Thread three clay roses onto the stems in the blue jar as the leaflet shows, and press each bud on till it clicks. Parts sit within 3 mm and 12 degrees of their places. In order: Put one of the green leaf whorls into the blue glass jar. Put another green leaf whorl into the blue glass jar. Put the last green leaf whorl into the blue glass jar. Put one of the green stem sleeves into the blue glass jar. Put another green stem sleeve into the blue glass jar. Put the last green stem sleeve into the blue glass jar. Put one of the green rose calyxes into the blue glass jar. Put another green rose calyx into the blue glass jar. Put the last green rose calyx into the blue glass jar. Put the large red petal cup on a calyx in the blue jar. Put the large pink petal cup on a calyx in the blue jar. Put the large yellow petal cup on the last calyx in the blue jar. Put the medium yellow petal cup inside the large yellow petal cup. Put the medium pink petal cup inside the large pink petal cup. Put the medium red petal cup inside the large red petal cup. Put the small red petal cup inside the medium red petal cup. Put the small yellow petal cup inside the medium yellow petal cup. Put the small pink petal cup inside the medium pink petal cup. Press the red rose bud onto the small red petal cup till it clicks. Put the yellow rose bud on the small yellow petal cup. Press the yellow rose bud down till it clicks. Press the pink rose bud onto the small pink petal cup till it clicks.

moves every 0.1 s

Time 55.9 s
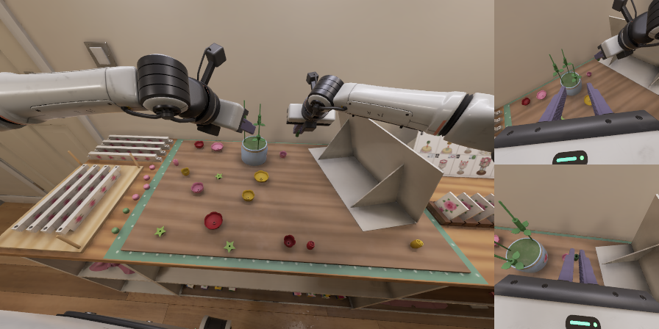C544 R547587389504577564600500494012e591528288 L496565354538564567587500451052e396527296

R460470496500487500500 L471538504499508500500
R460471496500487501500 L477542510500508500500e476518480
R460471497500488501500 L481544514500508500500
R459472497500489500500 L482545513500508500500
R460473497500490500500 L481545511500507500500
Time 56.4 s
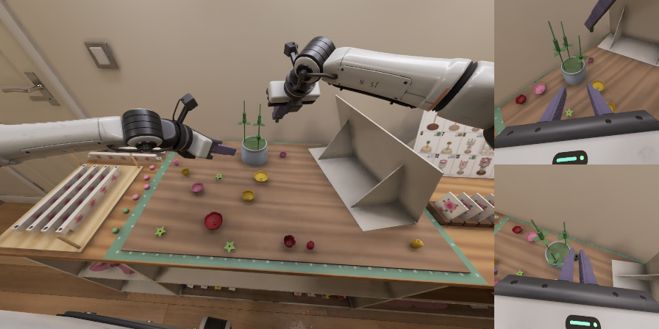C544 R524570387489577563598500518012e583521289 L483589359548564560578500438052e384538285

R464477497500492500500 L481544509500507500500
R471483497500495500500 L481542507500506501500
R482495498 L483537505500504500500e497505496
R492506500500499500500 L485532504500503500500e499505498
R498509500 L489522504e500506499
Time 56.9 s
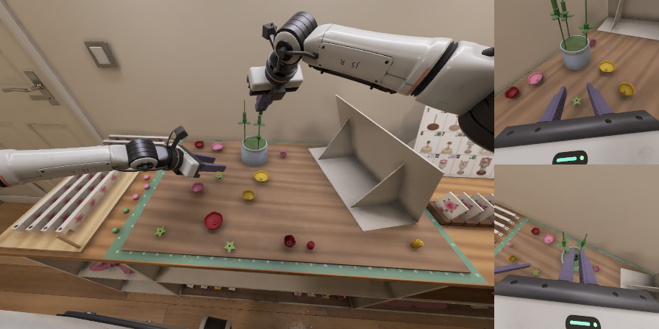C544 R511564385483577562596500526012e575519291 L473610363554564555571500430052e381543282

R500506500 L493516502e500503500
Re501498499 L496508500e500501500
Le500500500
hold
hold
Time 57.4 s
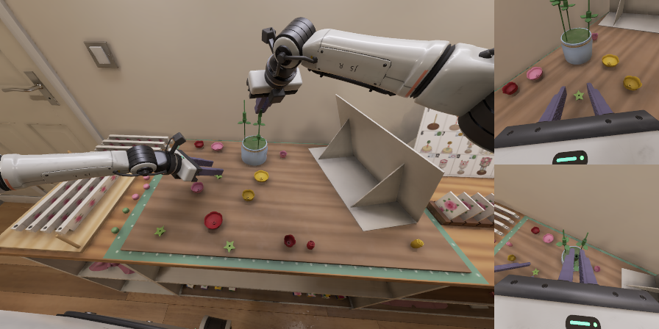C544 R511565385483577562596500526012e575519291 L471614363554564555571500430052e381544282

R500501501 L505509504
R499503500 L508517506
R500505500 L507520506
R500505500 L504518504
R500504500 L502514502
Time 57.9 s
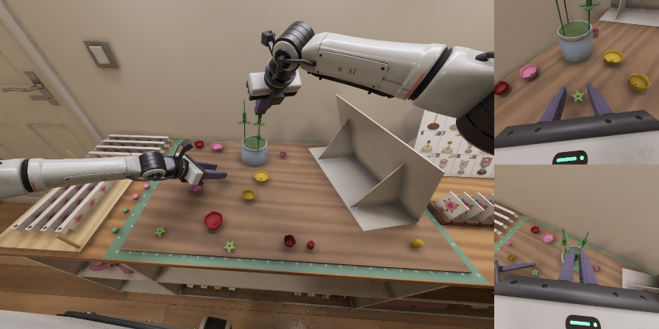C544 R510567385483577562596500526012e575520291 L474622366554564554571500430052e385549285

R500503500 L500510501
R500502500 L500505500
hold
hold
hold
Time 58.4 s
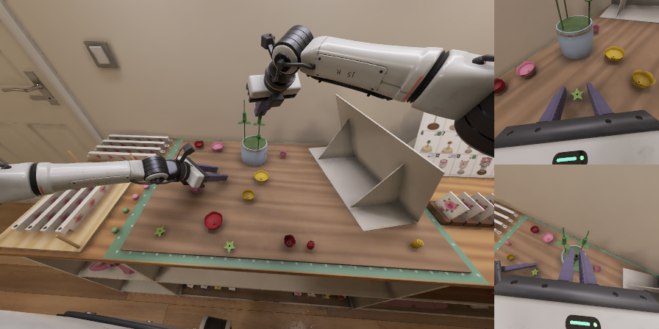C544 R510568385483577562596500526012e575520291 L474625366554564555571500430052e385550285

R500507500 L500500500500500500479
R500514500
R500518501
R500519500
R500520500
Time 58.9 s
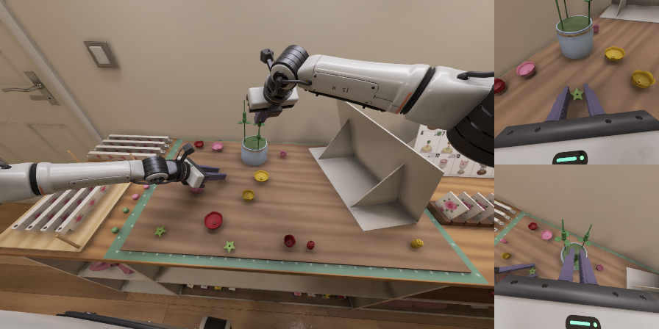C544 R510576386483577562596500526012e576523292 L474625366554564555571500430035e385550285

R500521500
R500518500 L500500500500500500495
R500514500
R500510500
R500506500500500500510
